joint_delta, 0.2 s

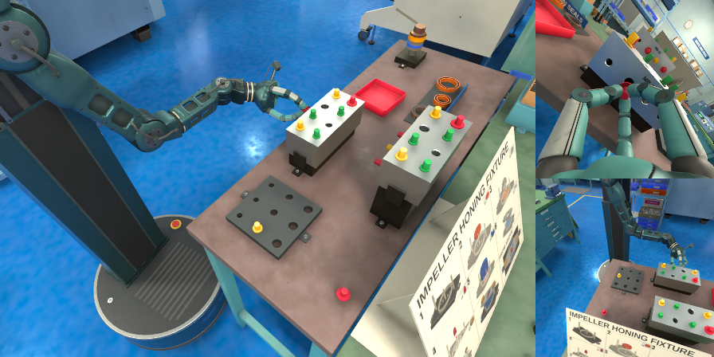R joints -79 18 72 -72 -41 156, 386 466 81, 100 1 -5, 2 -97 25, 8, tips 0 -12 150, 11 6 151, -10 6 151. Torso joints 622. Base. Camera 708 -211 693, -35 52 -78, 86 51 -5

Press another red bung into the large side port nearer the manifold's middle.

R500500501501500500508t500520488i472484477m528484476
